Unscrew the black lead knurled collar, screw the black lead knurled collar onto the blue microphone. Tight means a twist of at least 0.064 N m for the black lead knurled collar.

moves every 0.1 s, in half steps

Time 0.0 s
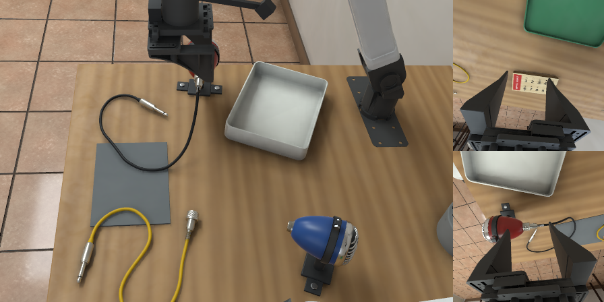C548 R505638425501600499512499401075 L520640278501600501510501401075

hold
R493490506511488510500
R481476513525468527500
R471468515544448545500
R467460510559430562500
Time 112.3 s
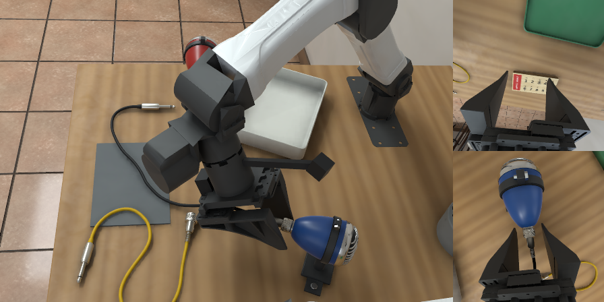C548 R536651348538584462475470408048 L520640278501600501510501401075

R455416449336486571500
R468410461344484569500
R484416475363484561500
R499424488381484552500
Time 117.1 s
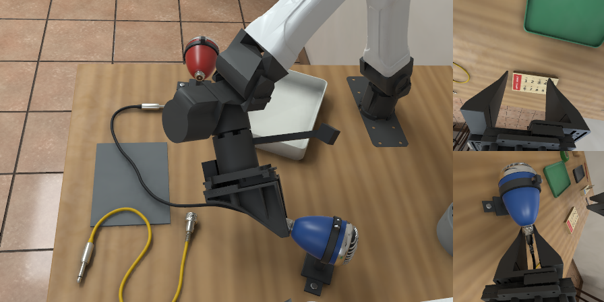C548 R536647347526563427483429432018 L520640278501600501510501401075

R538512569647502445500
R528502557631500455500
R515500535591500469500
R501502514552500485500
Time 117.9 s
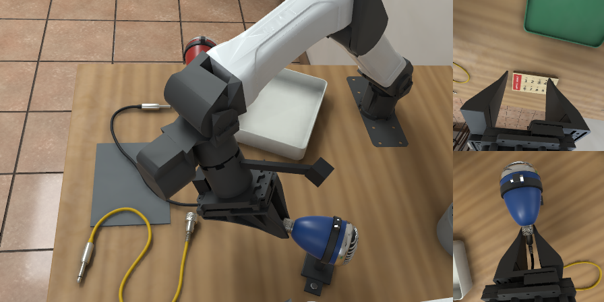C548 R536649349542588478475488404018 L520640278501600501510501401075

R493496498499504502530
R476490479465502515500
R461480458423500531500
R459464452386494547500
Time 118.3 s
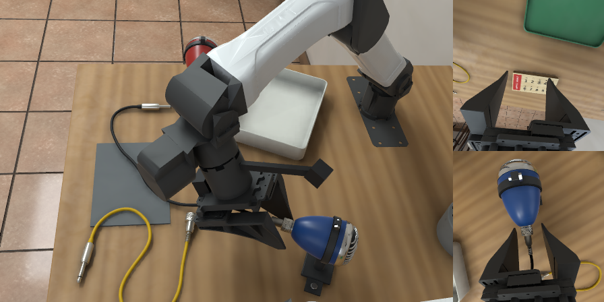C548 R536651348541587473475482405048 L520640278501600501510501401075

R457442453360490559500
R465432457357488564500
R475436467370488559500
R491456482407492540500
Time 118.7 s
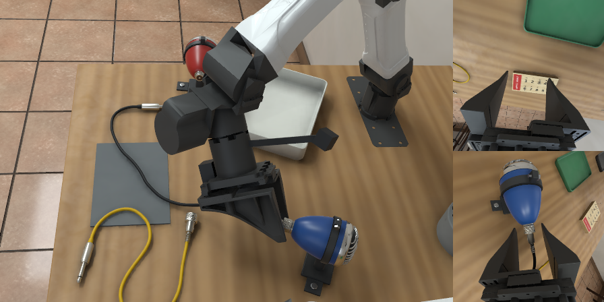C548 R534648347525568431482433428048 L520640278501600501510501401075

R498474492443496520464
R496478493467498510500
R494476493
hold
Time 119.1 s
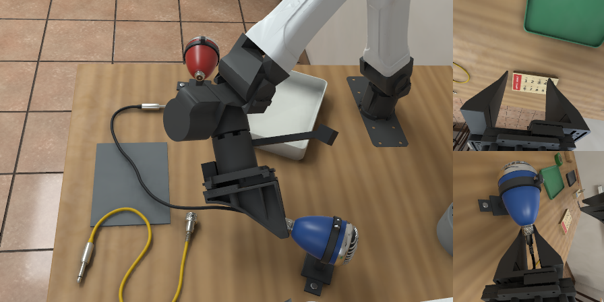C548 R535647346523553418488418444018 L520640278501600501510501401075

R499490506500502500500
R515510519534502487492
R532528537573502472500
R543528555615502455500
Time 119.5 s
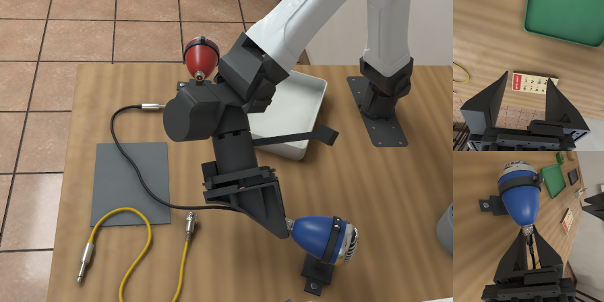C548 R535647346523555420487420442018 L520640278501600501510501401075

R548520570642502442500
R542508568644502442500
R535498557632502451500
R521494536593504467500
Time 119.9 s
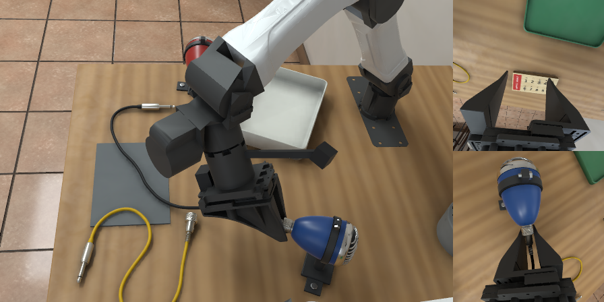C548 R536650348536585461477467408017 L520640278501600501510501401075

R508492515553504481500
R503488505524506490500
R502488501511506493504
hold
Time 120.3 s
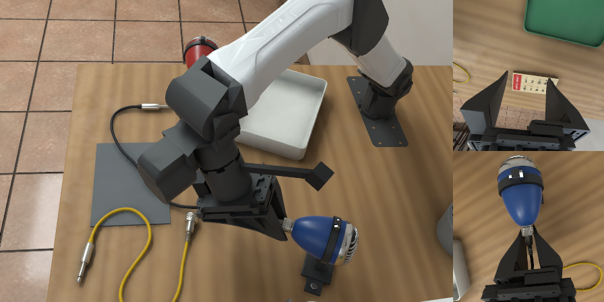C548 R536651349541589478476487404017 L520640278501600501510501401075

hold
hold
hold
R502486500505506495531
hold
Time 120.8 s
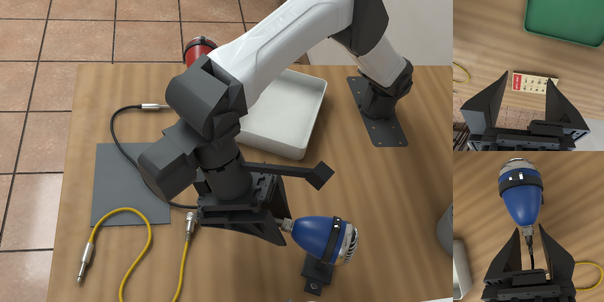C548 R536650349541589479476488404039 L520640278501600501510501401075

hold
hold
R497488505500502500527
R488470511497498503500
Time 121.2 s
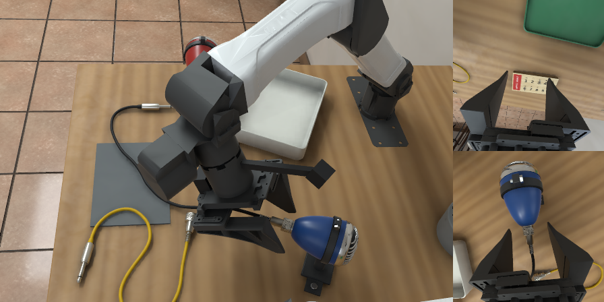C548 R536649349542588479475489404075 L520640278501600501510501401075

R477448516491498506500
R463422517484502510500
R455408517479508514500
R455400519477514514500
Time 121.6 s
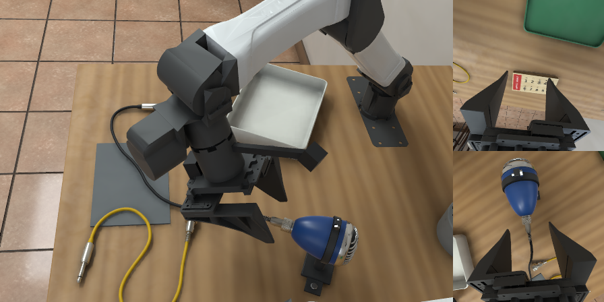C548 R531644351538589474473484405075 L520640278501600501510501401075

R467400518479516514500
R479412514483512513500
R490430509
R497452503491506504500
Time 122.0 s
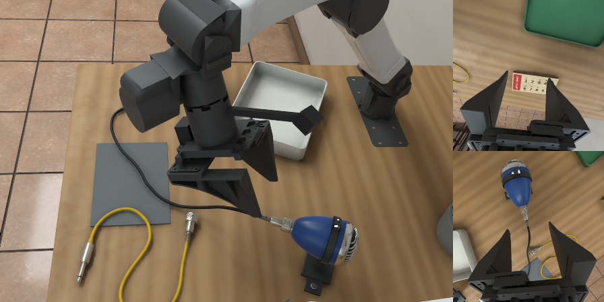C548 R526634353530589466470475408075 L520640278501600501510501401075

hold
hold
hold
hold
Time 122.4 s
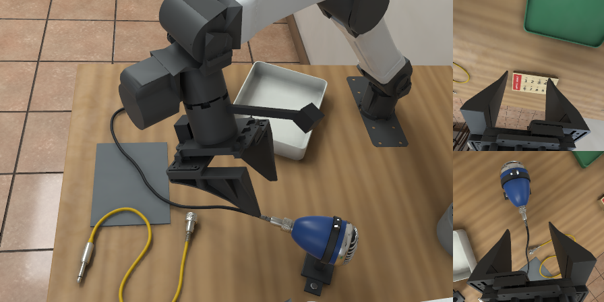C548 R526634352530589465470474408075 L520640278501600501510501401075

hold
hold
hold
hold
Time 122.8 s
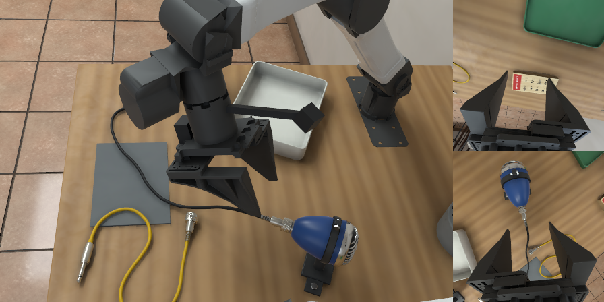C548 R526634352530589465470474408075 L520640278501600501510501401075

done
